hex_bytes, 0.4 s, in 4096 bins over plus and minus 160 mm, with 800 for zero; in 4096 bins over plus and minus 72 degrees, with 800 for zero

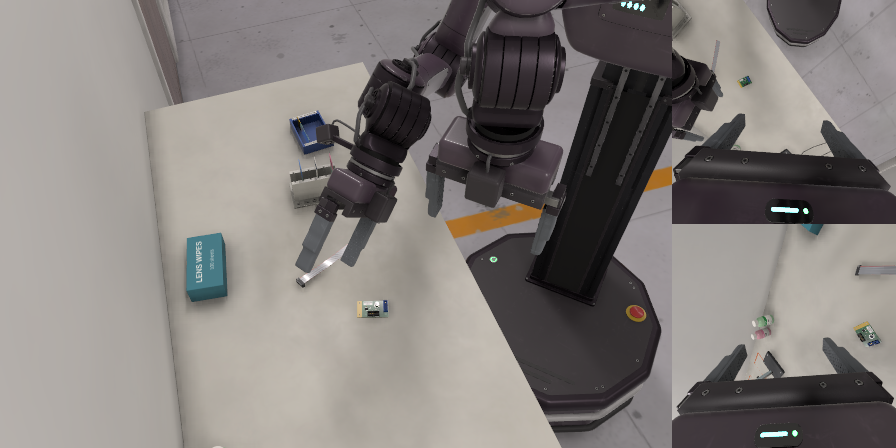R -53 663 481, -46 70 -54, 43 71 56, 110. L 131 540 433, 0 100 0, 87 0 -49, 110. Camera 850, -5 77 63, 100 7 0

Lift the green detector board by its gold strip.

8669C98BB6C681F6B6000800800800800800800000
